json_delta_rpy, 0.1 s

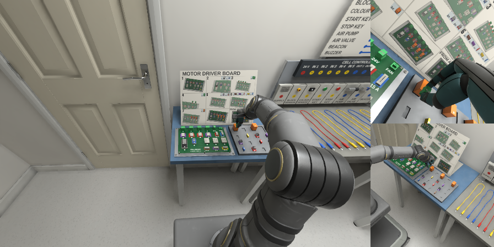R 521 -142 83, 1 -1 -100, 99 -14 1, 4, tips 13 27 104, 14 49 106, 6 38 53. Base. Camera 23 153 550, 74 -5 -67, -6 -100 0

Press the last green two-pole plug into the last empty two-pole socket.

{"arm": {"position": {"x": 7.2, "y": 14.3, "z": -5.3}, "rotation": {"roll": -0.3, "pitch": -0.1, "yaw": 0.7}, "grip": 0.00}}
